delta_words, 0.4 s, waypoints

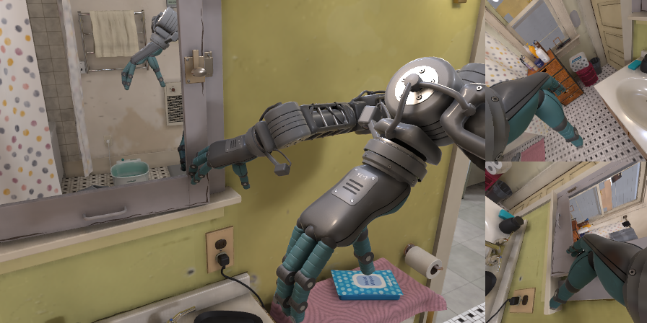R -51 408 873, -17 85 50, -98 -17 -5, 96, tips 15 -12 123, 21 106 124, 4 106 125, -12 107 122. L 94 309 397, 0 100 0, 88 0 47, 96, tips 15 12 123, 21 -106 124, 4 -106 125, -13 -107 122. Camera 1645, 0 38 92, 100 0 0

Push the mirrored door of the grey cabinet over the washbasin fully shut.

R left 16 away 39 tipnear 1t500500500i500500500r500500500 L right 0
